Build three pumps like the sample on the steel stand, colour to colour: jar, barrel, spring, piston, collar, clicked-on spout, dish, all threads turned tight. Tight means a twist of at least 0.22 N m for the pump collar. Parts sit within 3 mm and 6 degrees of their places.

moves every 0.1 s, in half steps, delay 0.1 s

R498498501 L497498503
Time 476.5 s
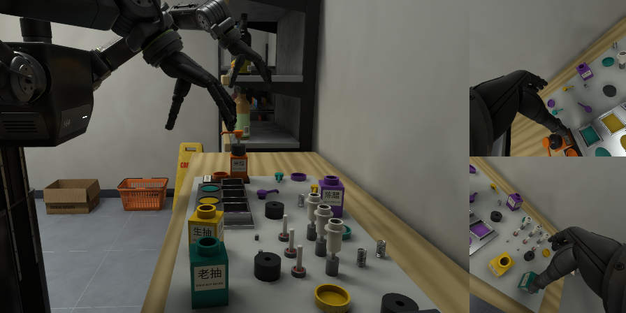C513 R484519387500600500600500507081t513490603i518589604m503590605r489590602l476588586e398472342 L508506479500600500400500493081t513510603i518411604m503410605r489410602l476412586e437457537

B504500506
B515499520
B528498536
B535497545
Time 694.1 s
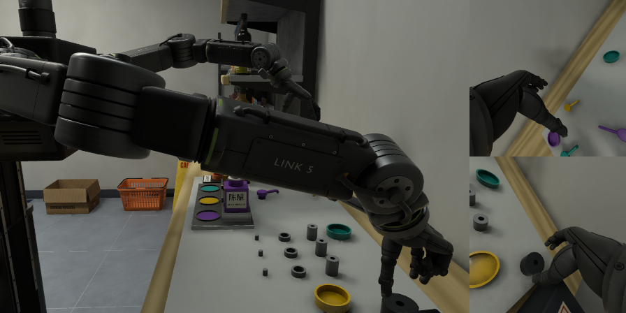C513 R558569351500600500587500549059t512503604i520575606m505575605r492533556l482533550e466508334 L543530483501600500404501529081t513510603i518411604m503410605r489410602l476412586e455481527

R496542501
R496548501
R495540503
R495526503
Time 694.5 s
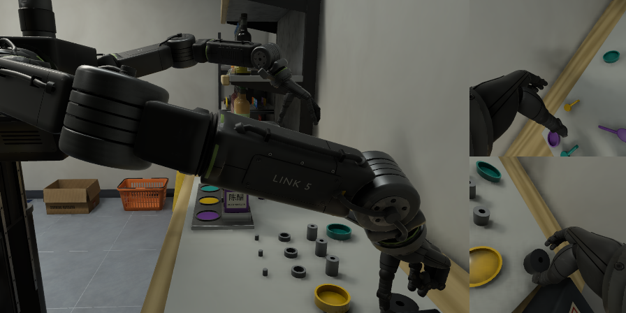C513 R558577351500600500587500549059t512503604i520575606m505575605r492533556l482533550e467512336 L543530483501600500404501529081t513510603i518411604m503410605r489410602l476412586e455481527

hold
R496502501
hold
hold
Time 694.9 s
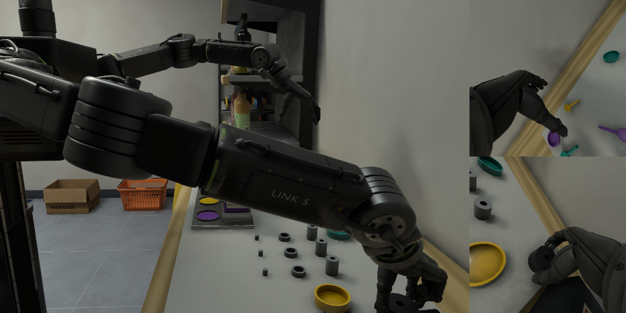C513 R557579351500600500587500549059t512503604i520575606m505575605r492533556l482533550e467513336 L543530483501600500404501529081t513510603i518411604m503410605r489410602l476412586e455481527

Rt500506500i500496499m500495500
Ri500496499
Rt500506500i500495500m500495500
Rt500505500i500494500m500495500
Rt500505500i500494500m500495500
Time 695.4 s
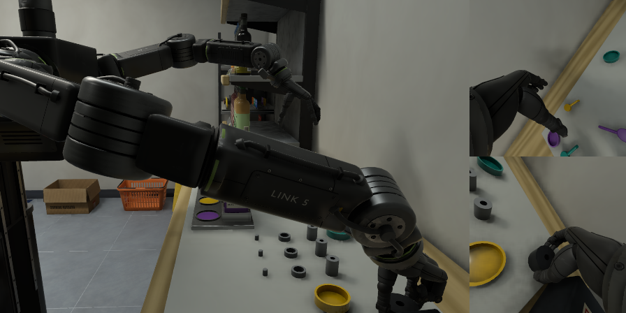C513 R557579351500600500587500549049t512509604i520570605m505570605r492533556l482533550e467513336 L543530483501600500404501529081t513510603i518411604m503410605r489410602l476412586e455481527

Ri500495500m500495500
Rt500499500i500500501m500495500
Rt500503500i500499500m500499500
Rt501508500i500497500m500498500r500501498l500500499
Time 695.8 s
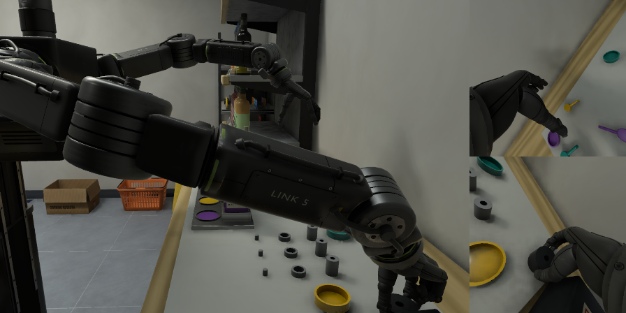C513 R557579351500600500587500549044t512510604i520567605m505566605r492533556l482533550e467513336 L543530483501600500404501529081t513510603i518411604m503410605r489410602l476412586e455481527

Rt501513499i499495499m500497499r500500497l501500498
hold
R497496503i499494500m500494499r500500498l501500498e506492508
R494480507r500500498l500500498e502482499
R488460513498498499500r500500498l500500498
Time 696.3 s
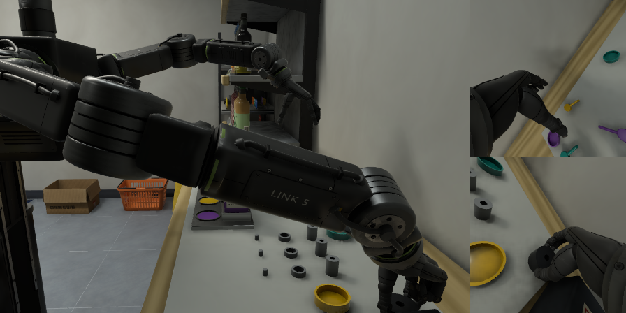C513 R557579351500600500587500549042t513512605i520566605m505567605r492534552l483533547e467512336 L543530483501600500404501529081t513510603i518411604m503410605r489410602l476412586e455481527

R474444535498486499500i500494499r500500498l500500498
R460436558500470500500
R446432579500452500500t500511499r500500498l500501498
R439430589500442500500
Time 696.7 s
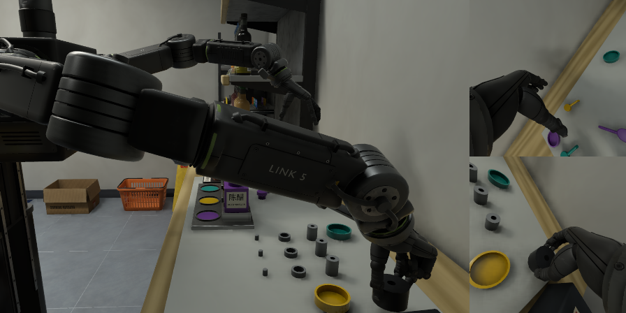C513 R553570358500600500582500558041t513512605i520566605m505566605r492534550l482533545e464505331 L543530483501600500404500529081t513510603i518411604m503410605r489410602l476412586e455481527

R435430597500436500500
R433430598502434501500r499501498l500501499e499476498 Le502504499
R432432600501434502500
R433432598501434502500
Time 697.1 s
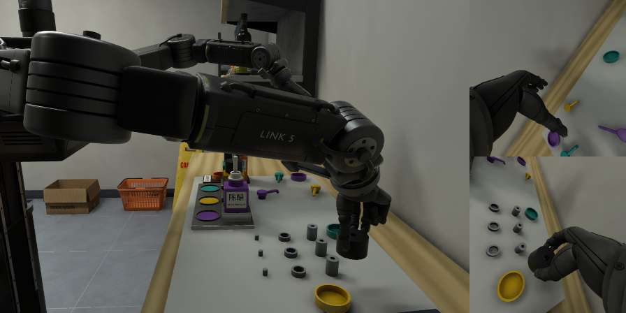C513 R544560371501600499560500580041t512512605i520566605m505566605r492534549l482534544e462502329 L543530483501600500404500529081t513510603i518411604m503410605r489410602l476412586e455481527

R432434600501434502500
R432436602502432501500
R431440604502432501500r500501499l500501499e527482532
R429442603500432500500e533480540
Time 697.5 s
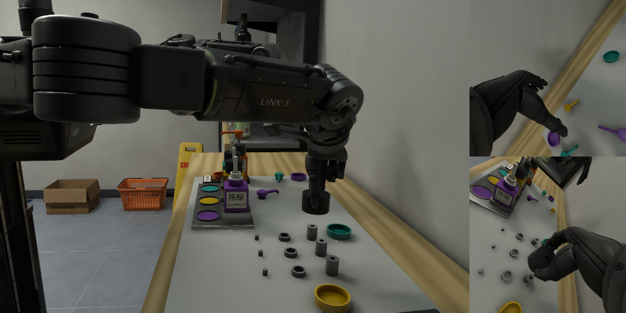C513 R531548390501600500520500598041t512512605i520566605m505566605r491534548l482535543e464498332 L543531483501600500404500529081t513510603i518411604m503410605r489410602l476412586e455481528

R429446605499434502500e535480547
R429450605499434502500e538482553
R428456607501434502500e540486560
R428462609501434502500e542484569
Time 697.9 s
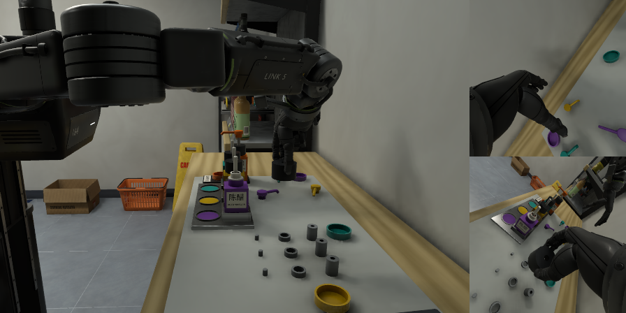C513 R519539408501600500481501598041t512512605i520566605m505566605r491535547l482535543e470494340 L543531483501600500404500529081t513510603i518411604m503410605r489410602l476412586e455481528

R425470611502434501500e542474577
R426476609500434500500e540472585
R433486598500434500500e535472588
R440494585499436502500e530472591
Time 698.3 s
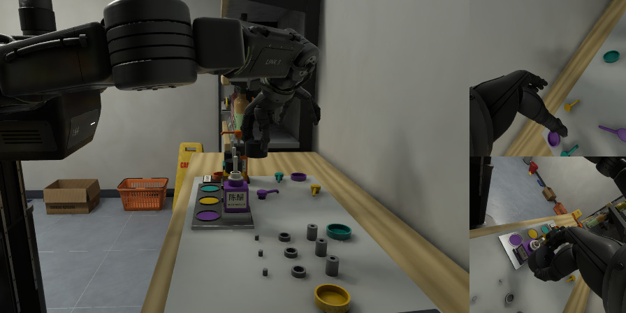C513 R507534426500600500444500583041t512512605i520566605m505566605r491535547l482535543e476490353 L543531483501600500404500529081t513510603i518411604m503410605r489410602l476412586e455481528

R454500564501444502500e522468582
R467500545502456501500e515466570
R481500524500472500500e507476545
Re504488526
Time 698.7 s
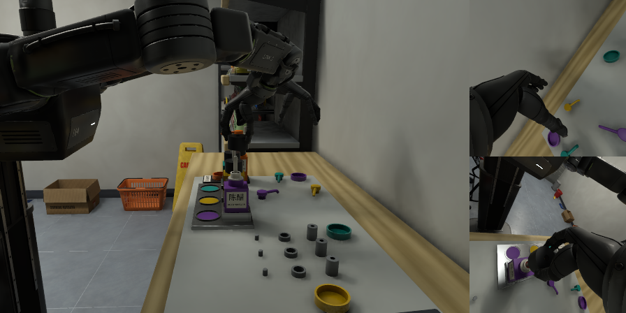C513 R500534437500600500421500561041t512512605i520566605m505566605r491535547l482535543e479484365 L543531483501600500404501529081t513510603i518411604m503410605r489410602l476412586e455481528

R496498501500496500500
hold
hold
hold
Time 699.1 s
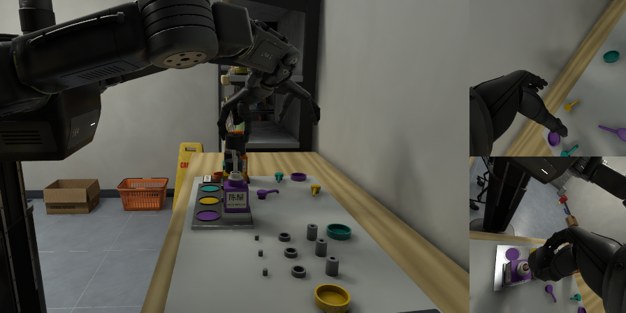C513 R499534438500600500419500558041t512512605i520566605m505566605r491535547l482535543e479483366 L543531483501600500404501529081t513510603i518411604m503410605r489410602l476412586e455481528

hold
R496500499
R497502497
hold
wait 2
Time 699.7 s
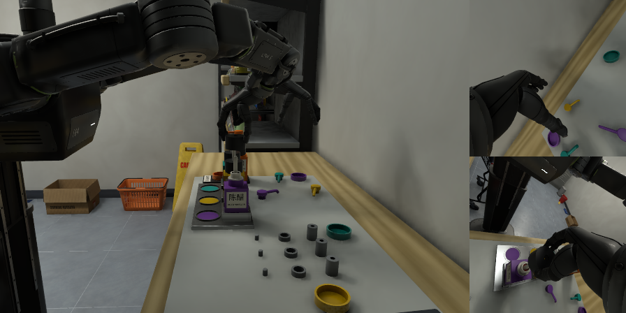C513 R499534438500600500419500558041t512512605i520566605m505566605r491535547l482535543e479484365 L543531483501600500404501529081t513510603i518411604m503410605r489410602l476412586e455481528

R498512499
R498524499
R498540499
R498548499
R499546498e505522503
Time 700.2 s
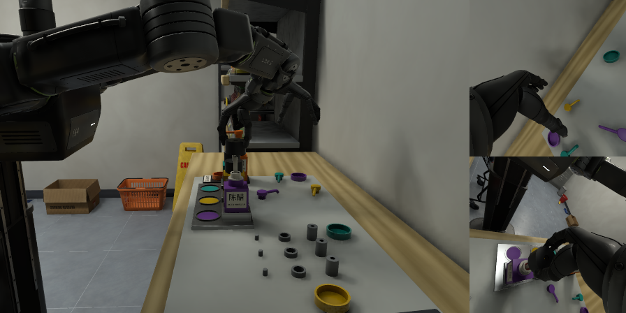C513 R499539438500600500419500558041t512512605i520566605m505566605r491535547l482535543e480487365 L543531483501600500404501529081t513510603i518411604m503410605r489410602l476412586e455481528

R499538498e505516505
R496528499e503510505
R496520499
R498512499
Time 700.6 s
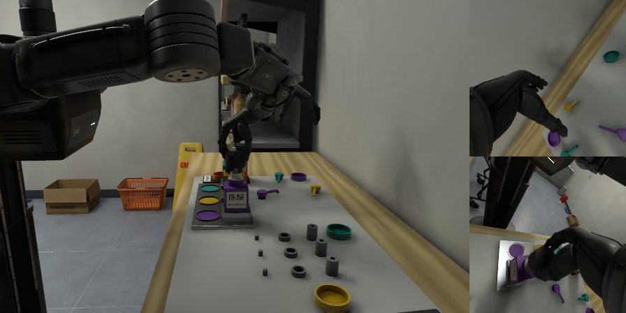C513 R499546438500600500419500558041t512512605i520566605m505566605r491535547l482535543e480489366 L543531483501600500404501529081t513510603i518411604m503410605r489410602l476412586e455481528

hold
hold
hold
R496498499
hold
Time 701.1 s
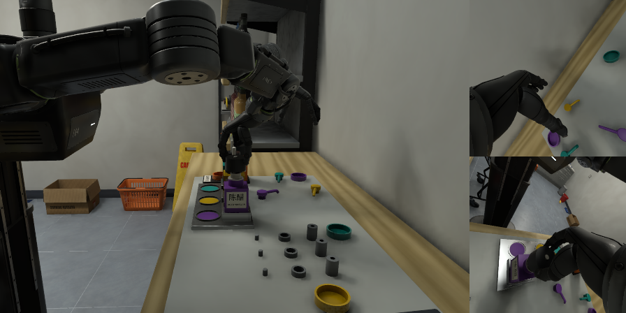C513 R499547438500600500419500558041t512512605i520566605m505566605r491535547l482535543e480489366 L543531483501600500404501529081t513510603i518411604m503410605r489410602l476412586e455481528

R498504499t501514497i499494499m500494498r500501500
R500514500i499493499m500493498
R500526500t501515497
R498532499t501514498
R498530499
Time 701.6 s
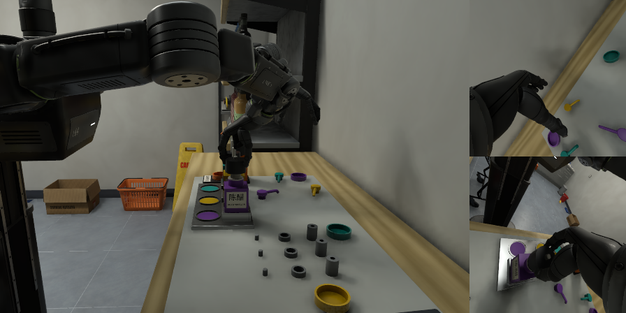C513 R499550438500600500419500559041t513512604i520566605m505566605r492536547l482535542e480492366 L543531483501600500404501529081t513510603i518411604m503410605r489410602l476412586e455481528

R496520499
R496512499501516498500
R498506499501544498500e493494471
R498502499501578498500
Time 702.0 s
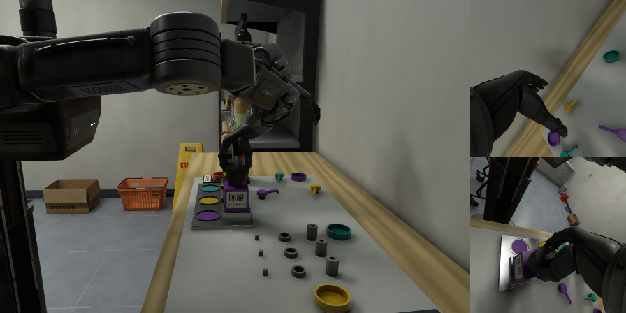C513 R499554438500600500422500562041t513512604i520566605m505566605r492536547l482535542e480493364 L543531483501600500404501529081t513510603i518411604m503410605r489410602l476412586e455481528

R501500498500608500500e472460433
R501500498500630500500e466432441
R500500500502640501500e461388477
R498500501502622499500
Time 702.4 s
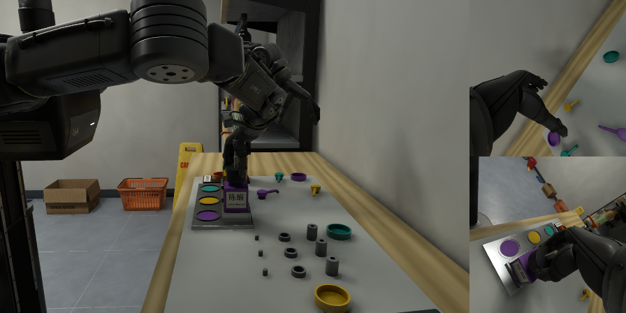C513 R500554438500600498475502597041t513512604i520566605m505566605r492536547l482535542e475481355 L543530483501600500404501529081t513510603i518411604m503410605r489410602l476412586e455481528

R498500499504588499500
R498500499502556501500
R501500498502540501500
R501500498500534500500e484446554
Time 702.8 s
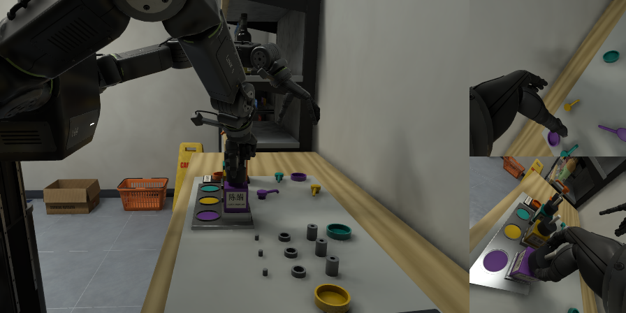C513 R499554438500600500526500597041t512512604i520565605m505566605r492536547l482535542e470463363 L543531483501600500404501529081t513510603i518411604m503410605r489410602l476412586e455481527

R499500498500532500500e488466536
R496500499499532502500e498494508
R498502499500532500500e511528474
R500500500500536500500e520554449
